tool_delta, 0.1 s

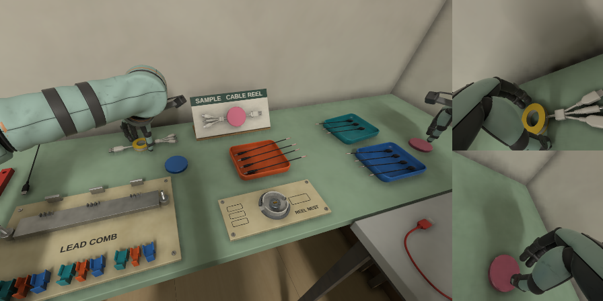R 554 327 436, 1 100 -1, 64 0 77, 22, tips 13 22 105, 18 56 105, 4 56 105. L -208 354 415, 0 100 0, 79 0 -61, 56, tips 12 -5 104, 18 -73 105, 3 -74 105. Base. Camera 368, 2 67 74, 100 -3 0

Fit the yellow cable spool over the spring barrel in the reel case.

R502499500t500500500i500500500m500500500 L500499501500500500501t500500500i500500500m500500500 B500500500
